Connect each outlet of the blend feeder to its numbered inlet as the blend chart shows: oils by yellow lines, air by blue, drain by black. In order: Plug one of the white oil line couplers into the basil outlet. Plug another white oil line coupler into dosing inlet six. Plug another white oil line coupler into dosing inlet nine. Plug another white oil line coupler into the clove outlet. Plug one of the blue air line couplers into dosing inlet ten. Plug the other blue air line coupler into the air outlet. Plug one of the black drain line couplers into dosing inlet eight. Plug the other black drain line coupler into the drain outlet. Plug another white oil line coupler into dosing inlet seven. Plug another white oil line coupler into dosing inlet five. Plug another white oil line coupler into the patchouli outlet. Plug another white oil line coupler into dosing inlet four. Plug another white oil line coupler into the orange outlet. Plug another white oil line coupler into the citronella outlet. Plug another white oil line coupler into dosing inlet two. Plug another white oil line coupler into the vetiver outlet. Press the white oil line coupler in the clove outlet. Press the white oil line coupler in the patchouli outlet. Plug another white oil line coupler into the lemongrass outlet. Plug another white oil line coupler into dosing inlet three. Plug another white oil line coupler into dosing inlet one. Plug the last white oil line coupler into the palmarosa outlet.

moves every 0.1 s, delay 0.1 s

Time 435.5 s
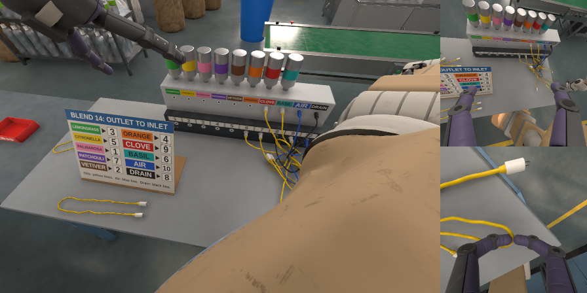C553 R593668291482598489552500414001t500490630i500507631e601552329 L465539324533582548594475478126t500575646i500426647e427488232 E455552

R461501476500521501500
R459500480500521501500
R459500485500521500500
R457501491501521500500
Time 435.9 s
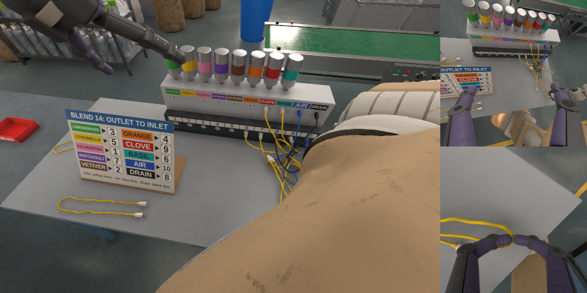C553 R577669283479598494523499403001t500490630i500507632e603560324 L465539324533582548594475478126t500575646i500426647e427488232 E455552

R456501495501520500500i500496497
R454500498500520500500
R455500499500520500500
R455500500500520500500t500503499
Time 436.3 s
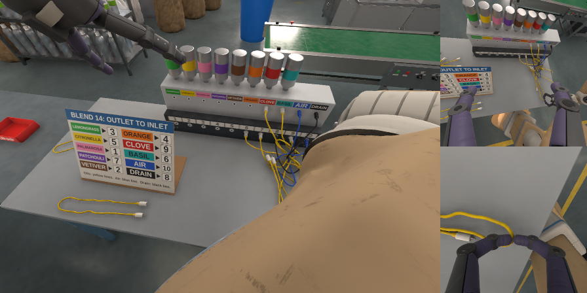C553 R558670282479598501494499400001t500490630i500507631e602570319 L465539324533582548594475478126t500575646i500426647e427488232 E455552

R455500501500519500500
R454500503501518500500e484532485
R455499504501516500500e480532485
R456498505500515500500e479531484
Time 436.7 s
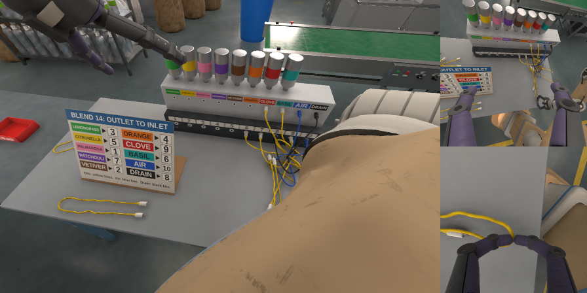C553 R539671283480598507467500406001t500490630i500508631e597583312 L465540324533582548594475478126t500575646i500426647e427488233 E455552

R456498506500515500500e476532481
R456499507501515500500
R458499506501514500500
R474499502500509500500
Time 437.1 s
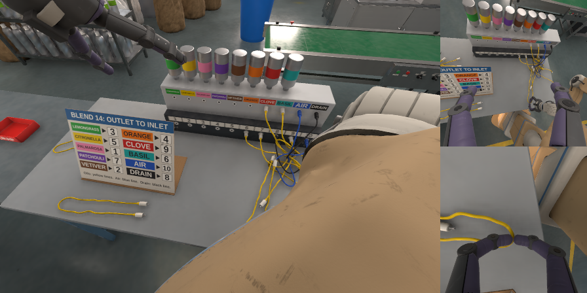C553 R521670286482598510448499415001t500490630i500508631e587597304 L465539324533582548594475478126t500575646i500426647e427488232 E455552

Ri500495497
Ri500496498
R501499500
hold
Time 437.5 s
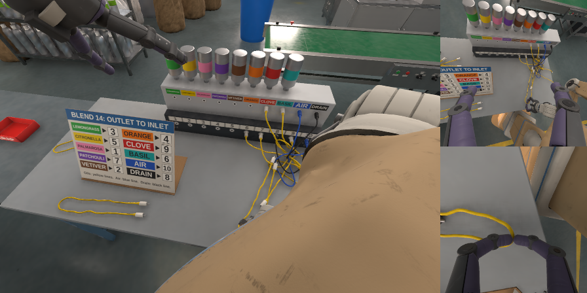C553 R517670287482598511443499418001t500490630i500508631e580602300 L465539324533582548594475478126t500575646i500426647e428488233 E455552

hold
hold
Re492500513
R500498498e483499530
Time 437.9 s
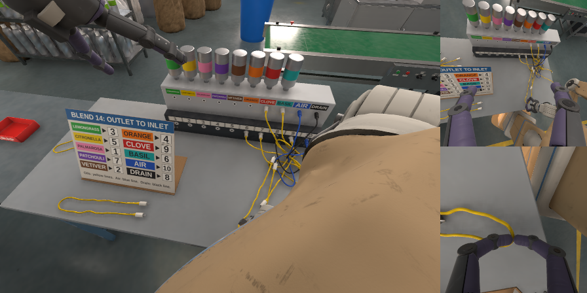C553 R517670287483598511443499418001t500490630i500508631e580602301 L465539324533581548594475478126t500575646i500426647e428488233 E455552

Re478496538
Re477493537
R500498498e479491534
Ri500495497e481490531
